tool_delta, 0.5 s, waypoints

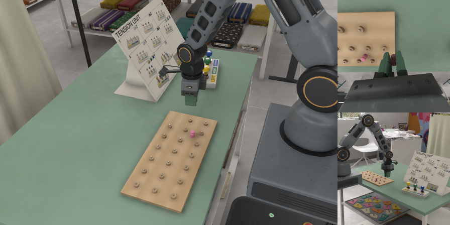R 51 620 822, -1 100 0, 21 0 98, 14. Base. Camera 701, -3 63 77, 100 4 0

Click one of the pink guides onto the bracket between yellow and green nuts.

R512693470500499500493 B500500500
